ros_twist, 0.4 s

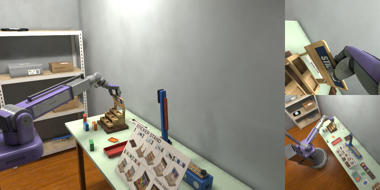R 768 186 228, 16 -43 -89, 99 9 13, 1, tips 15 40 122, 21 57 122, 4 54 123, -12 51 119, -28 52 107. Base. Camera -38 -1244 797, 56 76 -31, 81 -59 1

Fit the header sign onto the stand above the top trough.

twist: {linear: {x: 0.024, y: -0.002, z: -0.006}, angular: {x: 0.03, y: 0.39, z: 0.00}}
gripper: {position: 0.000}
thumb: {thumb_x: 0.001, thumb_y: -0.001, thumb_z: 0.003}
index: {index_x: 0.000, index_y: -0.003, index_z: 0.000}
middle: {middle_x: 0.000, middle_y: -0.002, middle_z: -0.002}
ring: {ring_x: 0.000, ring_y: 0.000, ring_z: 0.000}
little: {little_x: 0.000, little_y: 0.000, little_z: 0.000}
cmd_vel: {linear: {x: 0.000, y: 0.000}, angular: {z: 0.000}}
